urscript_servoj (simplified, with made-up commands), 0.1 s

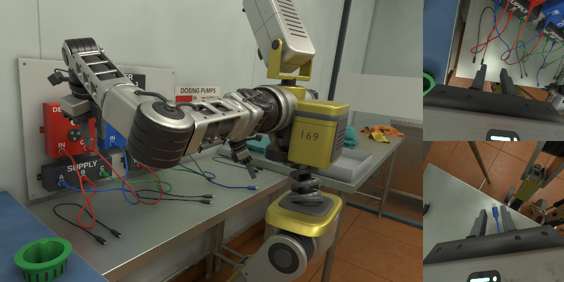R joints 78 42 -106 130 92 -96 -127, 206 -192 69, -40 -30 -86, -60 80 0, 30. L joints 118 97 -96 109 -72 92 -161, 355 416 279, 26 -30 -92, 1 -95 31, 31. Torso joints 378. Base. Camera -264 831 460, 54 -81 -24, -82 -57 8
right: servoj([1.3632, 0.7404, -1.8494, 2.2645, 1.6022, -1.6758, -2.2196])
right: rq_move(185)
left: servoj([2.0679, 1.6934, -1.6801, 1.9077, -1.2632, 1.6140, -2.8113])
left: rq_move(184)
set_torso([0.378])
set_base([0.000, 0.000, 0.0000])

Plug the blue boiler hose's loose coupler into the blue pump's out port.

right: servoj([1.3408, 0.7387, -1.8637, 2.2529, 1.5634, -1.6584, -2.2260])
set_base([0.000, 0.000, 0.0001])
